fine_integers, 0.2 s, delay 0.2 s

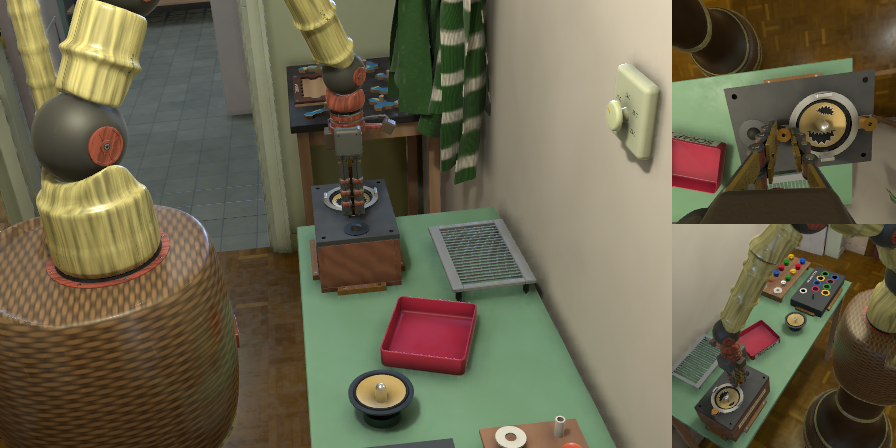R 486 347 156, 0 0 -100, 23 97 0, 20. Base. Camera 187 -1089 956, 15 85 -50, 97 -22 -7
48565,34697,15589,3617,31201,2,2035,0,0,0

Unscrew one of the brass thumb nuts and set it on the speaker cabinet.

48528,34653,15987,-6400,30766,-14,0,5,7,0
